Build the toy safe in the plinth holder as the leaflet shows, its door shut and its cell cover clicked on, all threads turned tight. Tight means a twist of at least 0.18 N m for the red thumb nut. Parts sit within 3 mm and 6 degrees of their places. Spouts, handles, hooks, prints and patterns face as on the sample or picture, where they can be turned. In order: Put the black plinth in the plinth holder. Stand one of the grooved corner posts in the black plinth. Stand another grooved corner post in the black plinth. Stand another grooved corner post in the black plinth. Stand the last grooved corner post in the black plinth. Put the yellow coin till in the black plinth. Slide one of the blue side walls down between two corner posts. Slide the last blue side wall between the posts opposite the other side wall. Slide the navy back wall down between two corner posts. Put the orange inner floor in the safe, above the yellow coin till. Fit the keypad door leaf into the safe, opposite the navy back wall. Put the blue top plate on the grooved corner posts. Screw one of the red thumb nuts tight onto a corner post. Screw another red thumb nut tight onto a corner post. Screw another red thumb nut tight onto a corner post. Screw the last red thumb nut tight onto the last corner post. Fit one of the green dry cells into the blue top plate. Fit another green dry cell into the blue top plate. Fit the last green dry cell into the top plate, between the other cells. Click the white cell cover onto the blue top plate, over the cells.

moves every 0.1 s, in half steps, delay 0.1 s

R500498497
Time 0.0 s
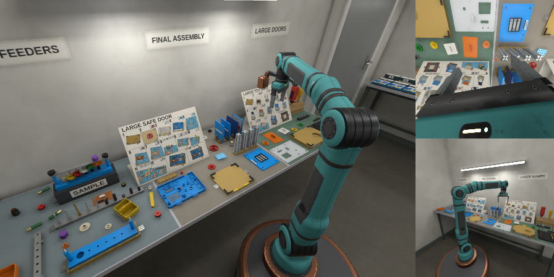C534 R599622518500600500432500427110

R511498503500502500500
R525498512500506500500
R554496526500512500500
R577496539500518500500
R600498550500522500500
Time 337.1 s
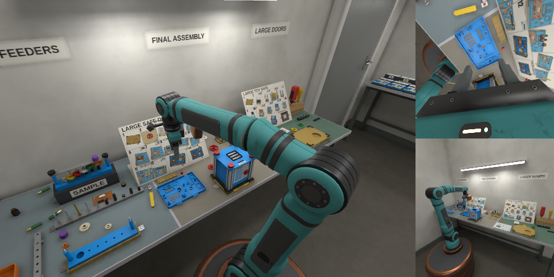C534 R464641427501600500463500593059

R407498468500452503500
R408498469500452503500
R410498468500452503500
R408498469499452501500
R407498468500452500500
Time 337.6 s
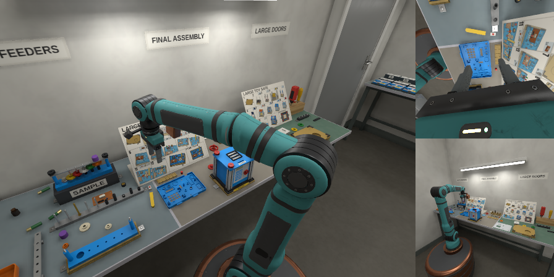C534 R444641421500600500433500574059

R407500468500452500500
R408498469499450501500
R408498469499450501500
R408498469499452501500
R408498469500452503500
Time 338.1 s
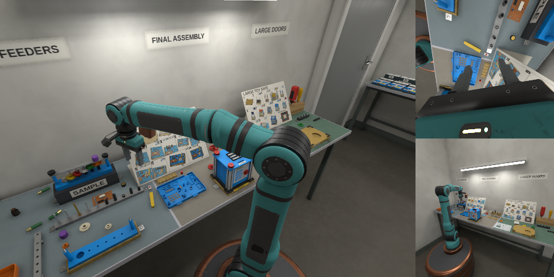C534 R422641413501600500409501541059

R408498469500452503500
R410498468500452503500
R408498469500452500500
R408498469500452500500
R408498469500452500500
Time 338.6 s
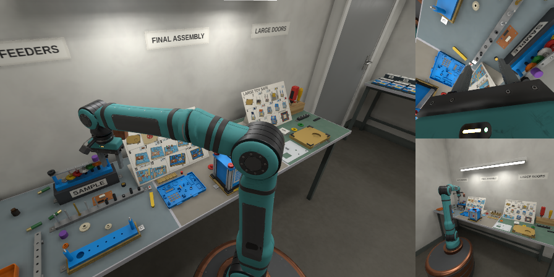C534 R402641407501600500400501507059

R410498468499452501500
R411498470499452501500
R411498470499452501500
R410500471499452501500
R408502469499452501500
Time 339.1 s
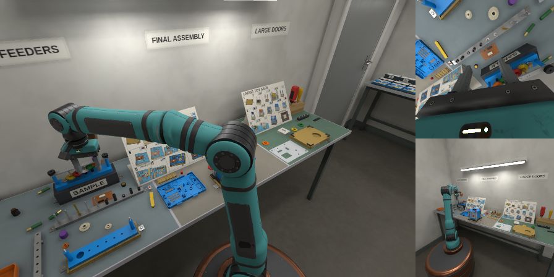C534 R382641400501600500404501471059

R408506469500452503500
R410514471501452501500
R411520470500452500500
R410532471500452500500
R410542471499452501500
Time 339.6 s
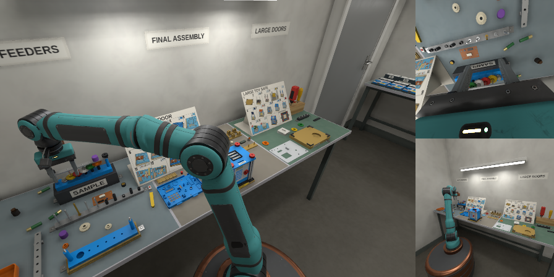C534 R362645393501600500421501439059

R410562471499452501500
R415578471499454501500
R427600474499460501500
R441614480499468501500
R459622487500478503500
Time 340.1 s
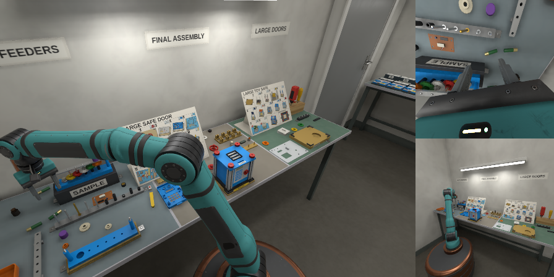C534 R346660388501600500443500418059

R473622490501486501500
R487602493501492501500
R497578497
R500544500
hold
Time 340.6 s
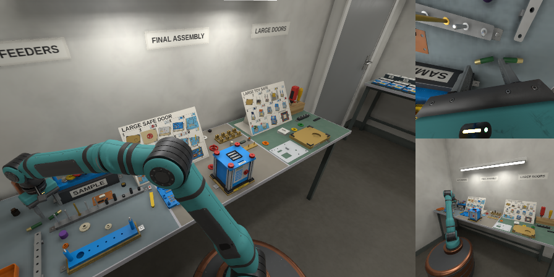C534 R341684386500600500450500413059

hold
R503498500
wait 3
R503496500
hold
R504494501
hold
hold
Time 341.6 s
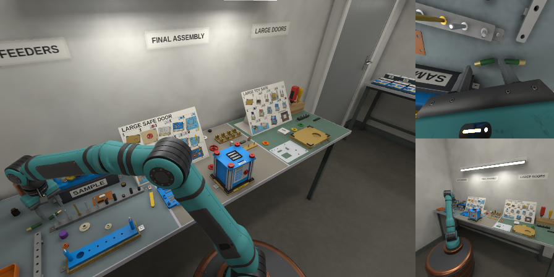C534 R341684386500600500450500413059

hold
R501510501
R500522503
R500530503
R501526501
R503516500
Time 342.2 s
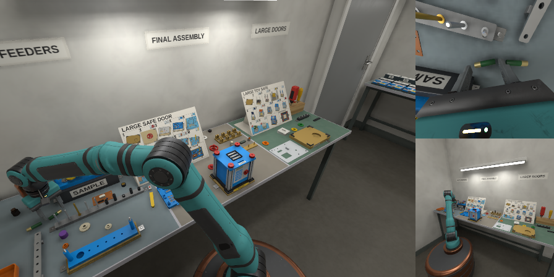C534 R341687387500600500450500413059

hold
hold
hold
R501496499500500500460
R501496499500500500460
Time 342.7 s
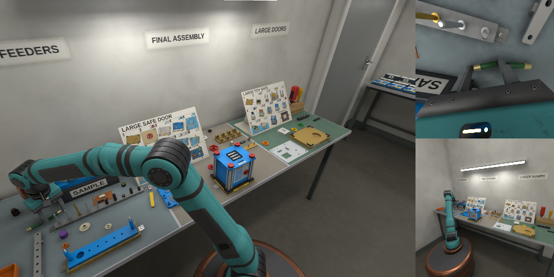C534 R341690387500600500450500413058

R503496500500500500460
R503496500500500500490
R503496500500500500490
R503496500500500500490
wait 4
R501480499
R503460500
R504432501
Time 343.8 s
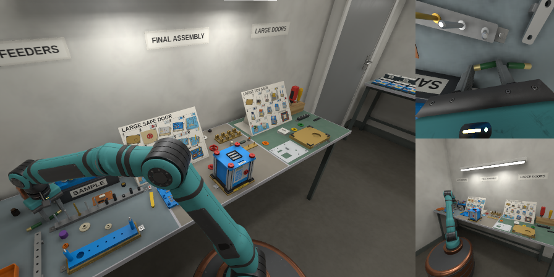C534 R341689387500600500450500413049

R511412503
R523394506
R538382510499502501500
R561380516500504500500
R578388522500506500500
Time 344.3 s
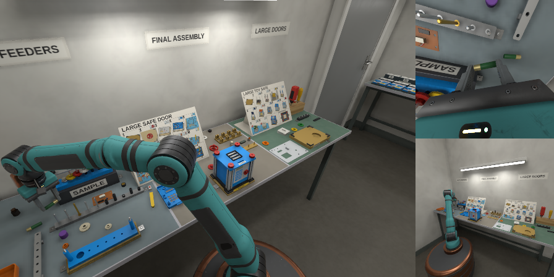C534 R344671388500600500450500413049

R595400528500506500500
R606414531500508500500
R616426532500508500500
R620438534500508500500
R626448536500508500500
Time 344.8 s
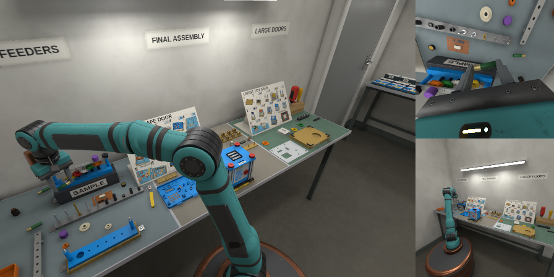C534 R366650394499600500445500416049

R628456536501508499500
R631462537501510499500
R631468537501510499500
R633474538500510500500
R633478538500508500500
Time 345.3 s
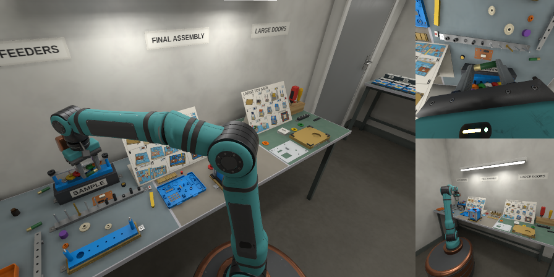C534 R392642402500600500439500420049

R633482538500508500500
R634484539500510497500
R635488538500510497500
R635492538501510499500
R634494537500508500500
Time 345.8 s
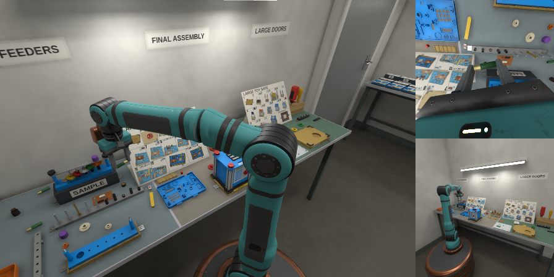C534 R420639411500600500434500425049

R634496537500508500500
R633496538501510499500
R634498539501510499500
R635498538501510499500
R635498538501508499500
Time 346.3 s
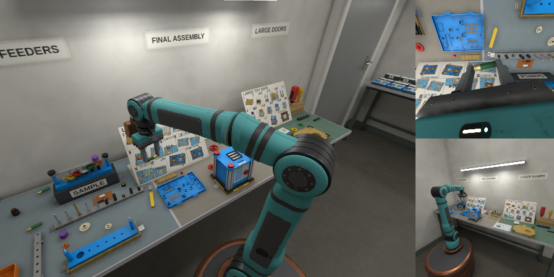C534 R446638419499600500430499429049

R633498538501508499500
R633500538501508499500
R633500538501510499500
R634502537501510499500
R634502539501510499500
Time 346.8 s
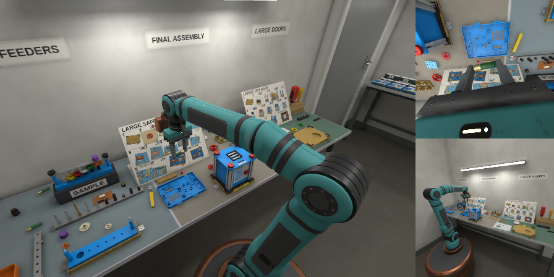C534 R474639428499600499425499434049

R634504539501510499500
R634504539500510497500
R634506537500508497500
R634508537500508497500
R633510538501508499500
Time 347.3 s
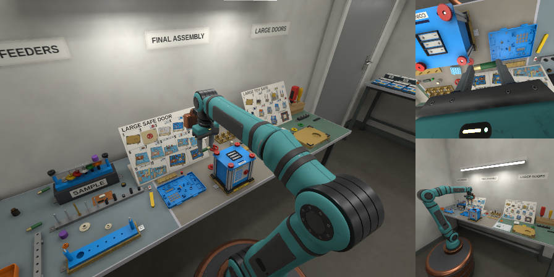C534 R505640437499600499420499440049

R630516538501510499500
R621522535501508499500
R590530526500506497500
R558534516
R528526509
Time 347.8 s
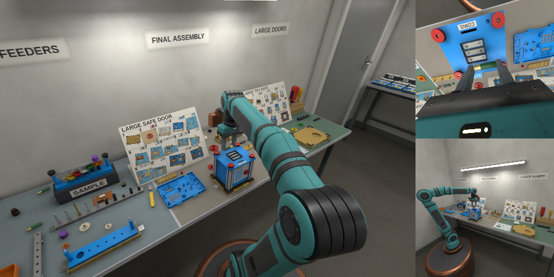C534 R528644444499600499417499444049

R511514503501500499500
hold
hold
hold
hold
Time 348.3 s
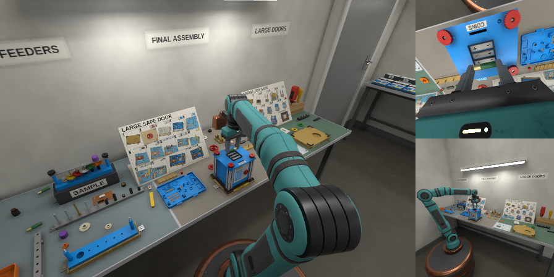C534 R531648445500600500417500445049

hold
R500500497
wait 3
R501504499
R503510497
R503512497
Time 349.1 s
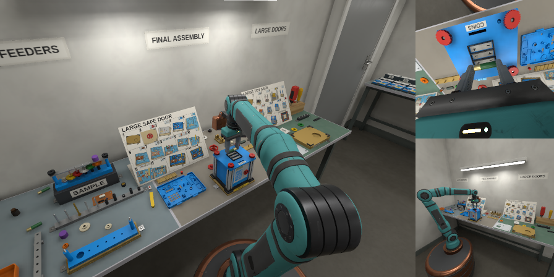C534 R531649445500600500417500445049

R501510499
R501508499
R501508499
R501506499
hold
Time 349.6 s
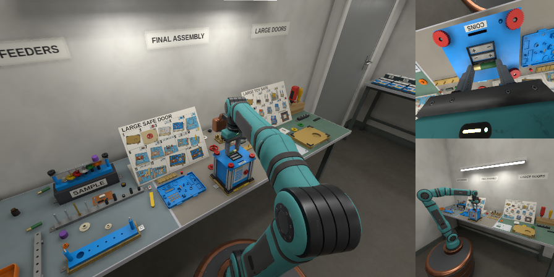C534 R531651445500600500417500445049

hold
hold
R501500499500500500510
R501500499500500500506
hold
hold
